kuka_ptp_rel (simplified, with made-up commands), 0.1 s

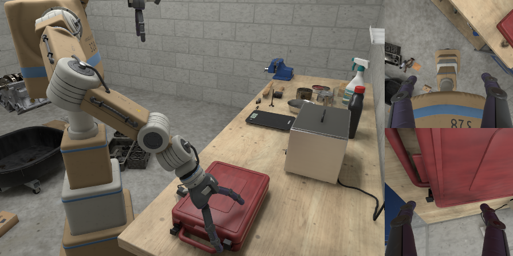R joints 20 76 -49 67 -22 -8 31, 392 -707 74, 53 -28 -80, 69 69 22, 126, tips 0 -75 146, 0 73 147. L joints 155 -15 -114 85 -44 65 -66, 282 -35 446, 0 0 -100, 0 -100 0, 126, tips 0 75 146, 0 -74 147. Torso joints 690. Camera 149 -1197 609, 25 86 -44, 96 -29 -1

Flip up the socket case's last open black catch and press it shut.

R: PTP_REL {A1 -3.28, A2 3.28, A3 -0.69, A4 5.51, A5 2.28, A6 -1.15, A7 3.46}
